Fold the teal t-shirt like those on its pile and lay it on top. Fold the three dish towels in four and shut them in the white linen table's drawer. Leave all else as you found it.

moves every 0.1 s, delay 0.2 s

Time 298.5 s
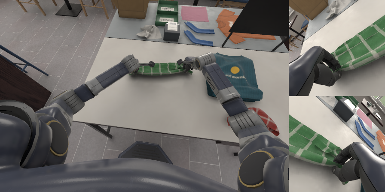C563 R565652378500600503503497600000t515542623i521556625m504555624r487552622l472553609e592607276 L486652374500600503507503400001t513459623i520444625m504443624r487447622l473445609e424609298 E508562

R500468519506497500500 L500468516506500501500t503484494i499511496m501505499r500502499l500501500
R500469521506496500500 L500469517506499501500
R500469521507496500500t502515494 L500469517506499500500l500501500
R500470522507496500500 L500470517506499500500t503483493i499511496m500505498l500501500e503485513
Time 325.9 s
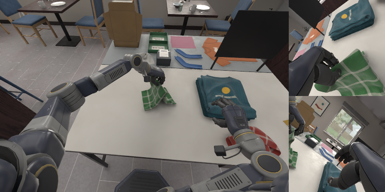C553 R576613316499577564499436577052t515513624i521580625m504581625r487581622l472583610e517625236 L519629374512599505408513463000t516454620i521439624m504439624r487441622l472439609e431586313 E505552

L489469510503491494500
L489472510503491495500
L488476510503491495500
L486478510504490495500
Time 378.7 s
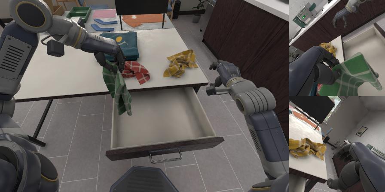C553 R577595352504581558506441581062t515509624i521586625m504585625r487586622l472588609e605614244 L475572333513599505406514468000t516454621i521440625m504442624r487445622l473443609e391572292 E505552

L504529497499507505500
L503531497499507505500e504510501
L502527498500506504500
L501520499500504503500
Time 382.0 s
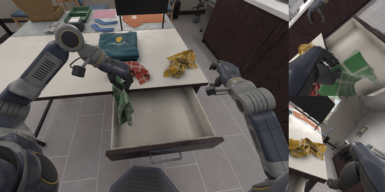C553 R577596352504581559506441581062t515509624i521585625m504585625r487586622l472588609e605614244 L477594331499600500401499488000t516454621i521440625m504442624r487445622l473443609e395579294 E505552

L504524500500500504500e503505501
L505524500499500504500e503504502
L505524500499500504500e505505503
L506523500500500504500
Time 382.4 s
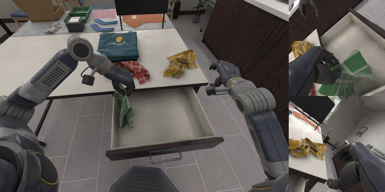C553 R577595352504581558506441581062t515509624i521585625m504585625r487586622l472588609e605614244 L478603332494600500401494488000t516454621i521440625m504442624r487445622l473443609e396582294 E505552

L508523500500500504500
L510522500500500504500
L511522501500500504500
L513522502500500504500
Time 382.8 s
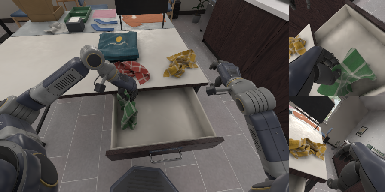C553 R577595352504581559506441581062t515509624i521585625m504585625r487586622l472588609e605614244 L481614332488599498402488488000t516454621i521440625m504442624r487445622l473443609e399585295 E505552

L514522502500500503500
L515521502500500503500e513501510
L516520502500500504500
L516518503500500504500
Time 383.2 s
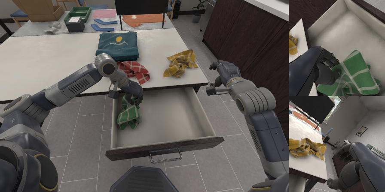C553 R577595352504581558506441581062t515509624i521585625m504585625r487586622l472588609e605614244 L486624333482598498402482488000t516454621i521440625m504442624r487445622l473443609e404587299 E505552

L516518503500500503500
L517517503500500503500
L518516503500500503500
L519515504500500503500
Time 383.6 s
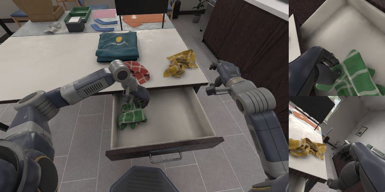C553 R577595352504581558506441581062t515509624i521585625m504585625r487586622l472588609e605614244 L493633335476597497404476488000t516454621i521440625m504442624r487445622l473443609e410588304 E505552

L519515505500500503500
L520514504500500503500
L521513504500500503500
L521513505500500503500e525497510
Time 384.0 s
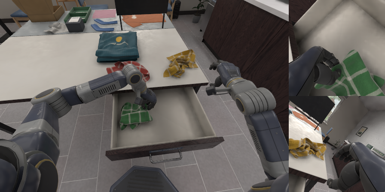C553 R577595352504581558506441581062t515509624i521585625m504585625r487586622l472588609e605614244 L501640337471596496405471488000t516454621i521440625m504442624r487445622l473443609e420589309 E505552

L521512505500500503500
L521512504500500502500
L522511504500500502500
L521510504
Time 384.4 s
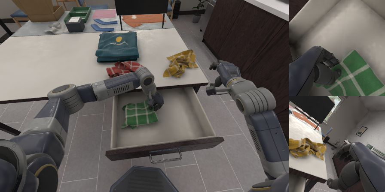C553 R577595352504581558506441581062t515509624i521586625m504585625r487586622l472588609e605614244 L510646339466594495407466488000t516454621i521440625m504442624r487445622l473443609e431588313 E505552

L517507504501500501500
L512505503501500501500
L506502501
L501499499500500500500
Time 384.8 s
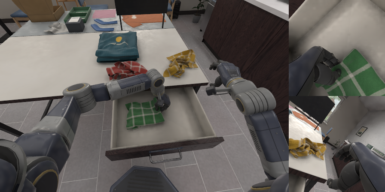C553 R577595352504581558506441581062t515509624i521585625m504585625r487586622l472588609e604614244 L519650341464593495408463489000t516454621i521440625m504442624r487445622l473443609e442588315 E505552

L499499499
hold
hold
L502500500
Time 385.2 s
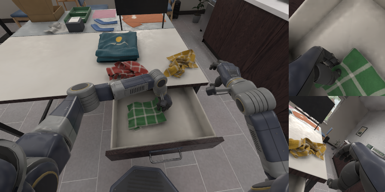C553 R577595352504581559506441581062t515509624i521586625m504585625r487586622l472588609e605614244 L521651342463593495408462488000t516454621i521440625m504442624r487445622l473443609e444588315 E505552

L505500500
L508501501500500501500
L509502502500500502500
L510502501
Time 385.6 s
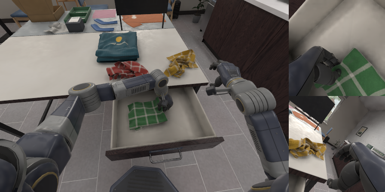C553 R577595352504581559506441581062t515509624i521585625m504585625r487586622l472588609e605614244 L523651342463593495408462488000t516454621i521440625m504442624r487445622l473443609e446588315 E505552

L510501501500500501500
L508501501500500501500
L505501501
L502500500
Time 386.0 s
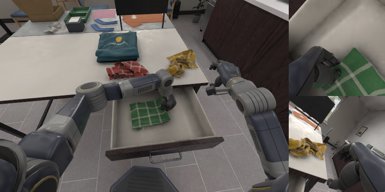C553 R577595352504581559506441581062t515509624i521586625m504585625r487586622l472588609e604614244 L527652343460592495409460489000t516454621i521440625m504442624r487445622l473443609e452587315 E505552

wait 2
L499500500
hold
L500499499t501491497i499510497m500502499
Lt501494498i499508498
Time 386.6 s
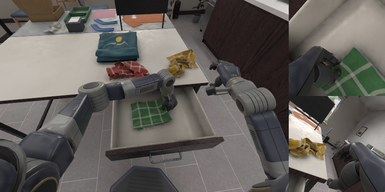C553 R577595352504581559506441581062t515509624i521585625m504585625r487586622l472588609e604614244 L528653344460592495409460489000t516454621i521440625m504442624r487445622l473443609e454587315 E505552

L499498499t501495499m500501500l500499500
L499498499500500499500t500502501i500504499m500499500r500497500l500497500
L500498500t500513502i500497500m500494501r500491500l500491500e499496501
L500498500t500516502i501495500m500493501l500491500
L501497500501500499500t500516501i500493500m500494500r500492500l500493500
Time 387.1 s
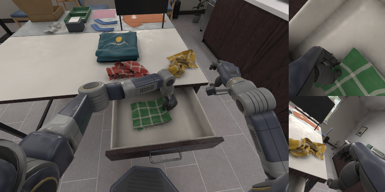C553 R577595352504581559506441581062t515509624i521585625m504585625r487586622l472588609e604614244 L529652343461592495409460489000t515455622i520440625m504442625r487444622l473442609e454587315 E505552

L501498499t499511501i500493500m500494500r500493500l500493500
L501498499500500499500t500507500i500494500m500495500r500494500l500494500
L502498499t500506500i500494500m500494500r500493500l500493500
L502497499500500499500t500506500i500494500m500494500r500494500l500494500
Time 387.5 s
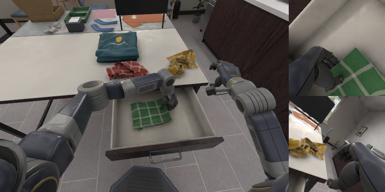C553 R577596352504581559506441581062t515509624i521586625m504585625r487586622l472588609e604614243 L529652344462592496409461488024t515473624i521434625m504434625r487434622l472432610e454586316 E505552

L503497500500500498500i500495500m500495500r500495500l500495500
L506497500501500497500t500505500i500495500m500495500r500496500l500496500
L511498500501500496500t500503500i500497500m500497500
L516498500500500496500t500503500i500497500m500497500r500497500l500497500
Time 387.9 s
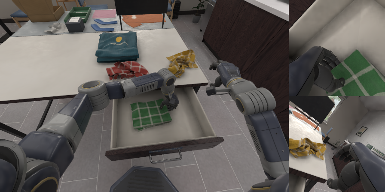C553 R577596352504581559506441581062t515509624i521586625m504585625r487586622l472588609e604614244 L531651344463593495408463489038t515480624i521427625m504426625r487426622l472424610e454586316 E505552

L519497500500500497500
L515497500501500497500
Lt500501500
L500500499
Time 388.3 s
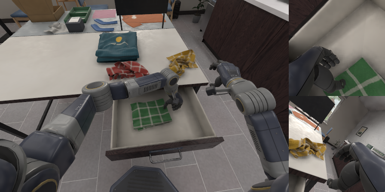C553 R577596352504581559506441581062t515509624i521586625m504585625r487586622l472588609e604614243 L538650344468595496406468488046t515483624i521423625m504423625r487422622l472420610e459586315 E505552

L499500499
hold
hold
L499489498500500498500t500501500i500499500m500499500r500499500l500499500
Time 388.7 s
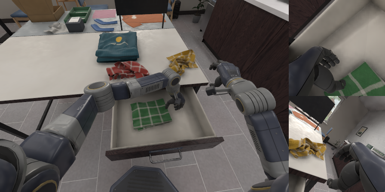C553 R577596352504581559506441581062t515509624i521585625m504585625r487586622l472588609e604614244 L540650344470595496406469488047t515484624i521422625m504422625r487422622l472420610e459587315 E505552

L498477497500500495500t500503500i500497500m500497500r500497500l500497500
L498466497501500491500e479493505
L497460495502500489500
L493460493502496490500
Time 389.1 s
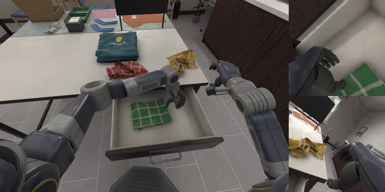C553 R577596352504581559506441581062t515509624i521585625m504585625r487586622l472588609e604614243 L540644344475597497404474488050t515485624i521421625m504420625r487420622l472418610e457586316 E505552

L488462492502492492500
L480464491502490493500
L473465490502489492500e460497496
L466467489502489492500e457497493
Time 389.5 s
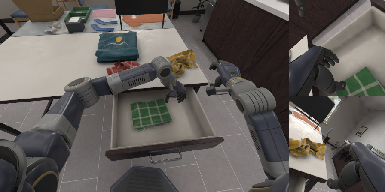C553 R577595352504581559506441581062t515509624i521585625m504585625r487586622l472588609e604614244 L537627341489599499403489480052t515487624i521420625m504419625r487419622l472417610e444584317 E505552

L462469488502490493500
L460471489501490493500
L460472490501490493500
L462474492502489493500
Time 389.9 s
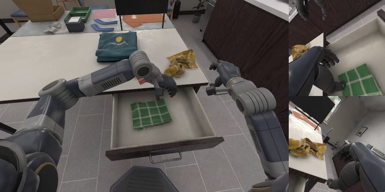C553 R577595352504581559506441581062t515509624i521585625m504585625r487586622l472588609e605614244 L522612337501600502407502464052t515487624i521420625m504419625r487419622l472417610e426583313 E505552

L463475494503488494500e467501480
L463477494504488495500e469499479
L463477494504488496500e471500478
L463478495504487496500e474502477
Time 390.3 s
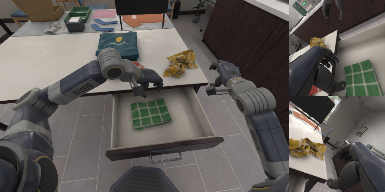C553 R577595352504581559506441581062t515509624i521585625m504585625r487586622l472588609e605614244 L506601334511599508416513448052t515487624i521420625m504419625r487419622l472417610e409585304 E505552

L462479495504487495500e474503473
L460481495504487495500
L459481496504487496500
L458483497504487496500
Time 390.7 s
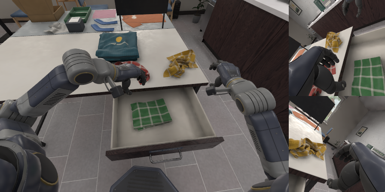C553 R577596352504581559506441581062t515509624i521585625m504585625r487586622l472588609e605614244 L489592332516597517429523434052t515487624i521420625m504419625r487419622l472417610e397586293 E505552

L459484497504488495500
L466488498503490496500e487507470
L476492499502493498500
L488496500
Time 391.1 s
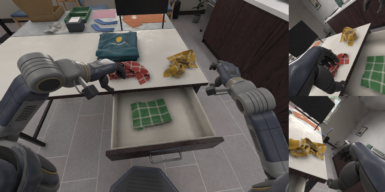C553 R577596352504581559506441581062t515509624i521586625m504585625r487586622l472588609e605614244 L471584331519595526445533423052t515487624i521420625m504419625r487419622l472417610e389590278 E505552

L497499499501499500500
hold
hold
R490497499498500500500i500499500 L495498499
